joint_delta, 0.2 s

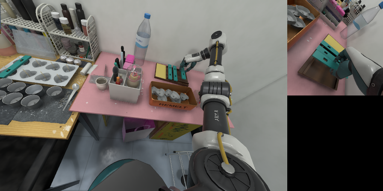R joints 77 67 45 74 -107 -78, 463 -681 67, 6 -6 -100, 71 70 0, 12, tips 15 27 124, 15 64 126, 7 44 66, -9 41 59, -21 39 54. Torso joints 91. Base. Head -38 36. Camera 229 -59 430, 39 -49 -78, -57 -79 21

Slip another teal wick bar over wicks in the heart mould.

R517503569518492570488t501507498i501493498m500500498r499501498l500500499 B500500500
